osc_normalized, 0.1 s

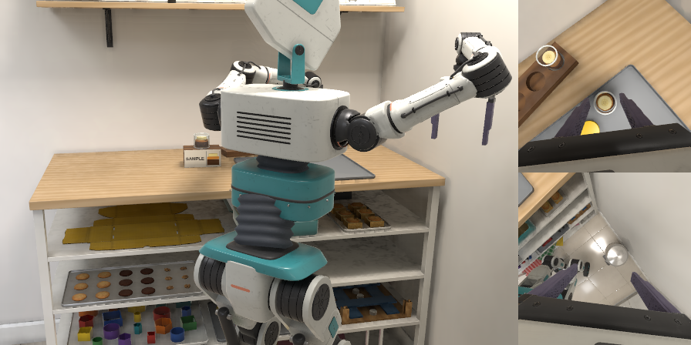R 340 -399 234, 0 0 -100, 0 -100 0, 128. L 686 242 82, 33 9 -94, 28 -96 1, 71. Base. Camera -1274 -777 560, 81 53 -27, 55 -84 1

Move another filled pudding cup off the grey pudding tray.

[0.000, 0.000, 0.000, 0.000, 0.000, 0.000, -1.00, -0.008, -0.002, -0.050, 0.000, 0.000, 0.000, -0.11, 0.000, 0.000, 0.000]
